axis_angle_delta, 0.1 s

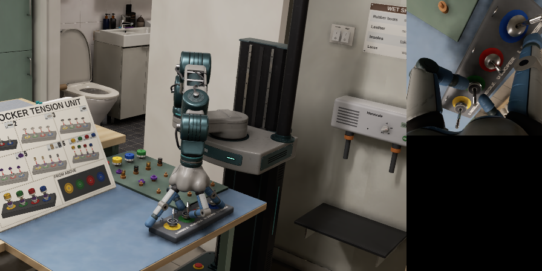R 599 233 24, 0 0 -100, 27 96 0, 31, tips 0 -26 128, 122 0 140, 0 25 128, -122 0 140. Base. Camera 1753 1059 722, -78 -54 -31, -59 80 9

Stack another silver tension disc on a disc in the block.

gripper: 3.8; thumb: 0.0 -0.3 0.0; index: 0.1 0.0 -0.1; middle: 0.0 0.3 0.0; ring: -0.1 0.0 -0.1
base: 0.0 0.0 0.0
